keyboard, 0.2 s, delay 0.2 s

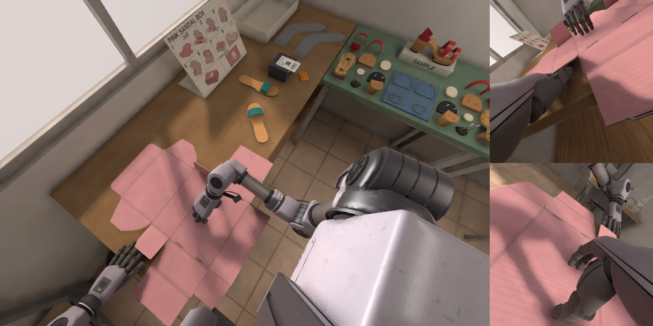R -137 754 78, -1 100 0, -67 -1 -74, 72, tips 16 3 124, 24 89 126, 5 92 125, -15 92 122, -37 90 108. L -435 795 -141, 6 99 16, -38 17 -91, 27, tips 55 -104 74, 30 -141 100, 5 -151 104, -20 -145 97, -44 -122 85. Base. Camera 1591, 0 93 36, 100 0 0

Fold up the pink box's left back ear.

R> z6 middle 0 0 1 L> d22 r15 w19 i4 l2
